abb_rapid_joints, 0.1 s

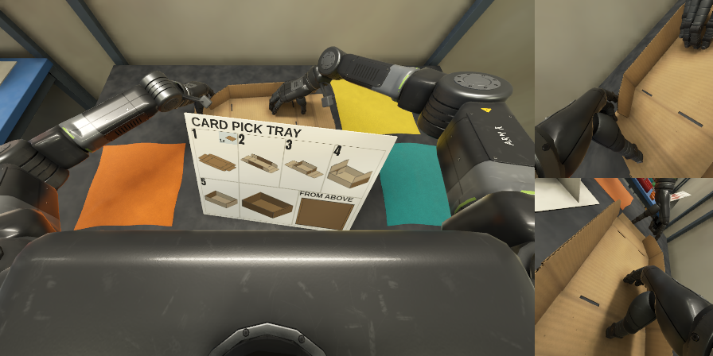R joints 76 25 -97 60 120 -47 -73, 560 -74 15, 12 2 -99, 2 100 2, 96, tips 15 -9 123, 20 99 126, 6 103 125, -12 107 122, -28 104 102. L joints 53 48 -67 95 40 -49 38, 552 215 35, 10 -2 -99, -96 26 -10, 72, tips 15 13 123, 15 -106 123, 6 -44 74, -10 -40 66, -22 -39 60. Torso joints 326. Base. Head 0 66. Camera 58 2 573, 39 0 -92, 0 -100 0
T_ROB_R: MoveAbsJ [76.0,24.7,-96.7,60.3,119.6,-47.5,-72.8], vmax, fine, tool0;
T_ROB_R: g_MoveTo 95.6;
T_ROB_R: Set_thumb [15.0,-9.2,123.2];
T_ROB_R: Set_index [19.8,99.3,125.9];
T_ROB_R: Set_middle [5.8,103.4,125.3];
T_ROB_R: Set_ring [-12.4,107.2,121.9];
T_ROB_R: Set_little [-27.8,104.3,102.2];
T_ROB_L: MoveAbsJ [53.3,47.8,-67.1,95.4,39.9,-49.4,38.1], vmax, fine, tool0;
T_ROB_L: g_MoveTo 72.3;
T_ROB_L: Set_thumb [15.5,12.5,122.9];
T_ROB_L: Set_index [15.2,-105.9,123.4];
T_ROB_L: Set_middle [5.9,-43.5,74.3];
T_ROB_L: Set_ring [-10.0,-39.8,65.7];
T_ROB_L: Set_little [-21.6,-39.3,59.6];
Set_torso [325.8];
Set_base [0.0,0.0,0.0];
Set_head [0.0,66.0];

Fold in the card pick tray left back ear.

T_ROB_R: MoveAbsJ [75.8,23.6,-98.7,59.0,118.0,-48.1,-71.8], vmax, fine, tool0;
T_ROB_R: g_MoveTo 80.6;
T_ROB_R: Set_thumb [16.2,-7.3,123.3];
T_ROB_R: Set_index [20.3,93.2,127.3];
T_ROB_R: Set_middle [6.9,85.8,127.3];
T_ROB_R: Set_ring [-12.2,106.4,121.2];
T_ROB_R: Set_little [-27.7,104.4,102.3];
T_ROB_L: MoveAbsJ [52.4,47.8,-67.0,98.3,37.7,-51.2,40.7], vmax, fine, tool0;
T_ROB_L: g_MoveTo 72.1;
T_ROB_L: Set_thumb [15.9,12.6,122.7];
T_ROB_L: Set_index [15.6,-105.6,123.2];
T_ROB_L: Set_middle [6.3,-43.5,74.2];
T_ROB_L: Set_ring [-10.1,-39.9,65.6];
T_ROB_L: Set_little [-21.3,-39.4,59.5];
